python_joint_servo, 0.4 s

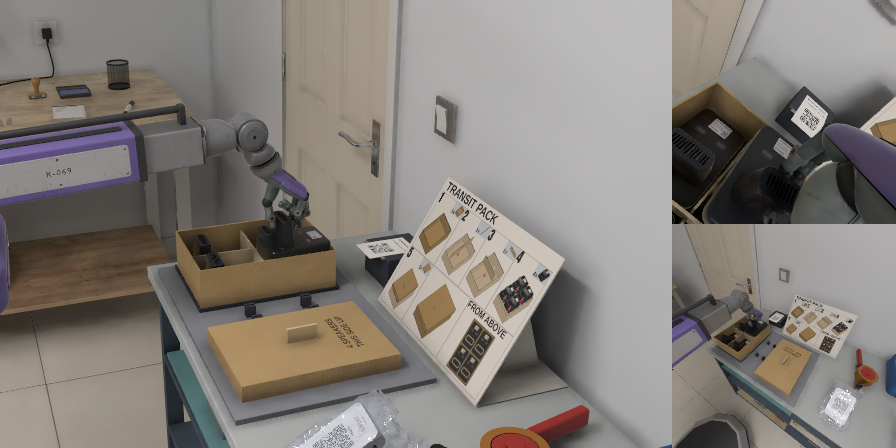R joints -7 93 96 0 -64 2, 699 94 159, -16 -1 -99, 98 10 -16, 24, tips 14 28 121, 24 66 123, 6 67 122, -8 29 64, -17 31 56. Torso joints 699. Base. Camera 219 -1667 945, 30 87 -40, 95 -31 2
arm.servo_j([-0.120, 1.615, 0.096, -0.004, -1.124, 0.028])
arm.gripper.move(0.024)
arm.move_thumb(0.014, 0.028, 0.121)
arm.move_index(0.024, 0.066, 0.123)
arm.move_middle(0.006, 0.067, 0.122)
arm.move_ring(-0.008, 0.029, 0.064)
arm.move_little(-0.017, 0.031, 0.056)
torso.move(0.699)
base.move(0.000, 0.000, 0.000)

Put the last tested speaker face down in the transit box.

arm.servo_j([-0.119, 1.559, 0.096, -0.004, -1.066, 0.027])
arm.gripper.move(0.009)
arm.move_thumb(0.018, 0.054, 0.110)
arm.move_index(0.021, 0.048, 0.118)
arm.move_middle(0.005, 0.055, 0.117)
arm.move_ring(-0.008, 0.028, 0.063)
arm.move_little(-0.016, 0.030, 0.057)
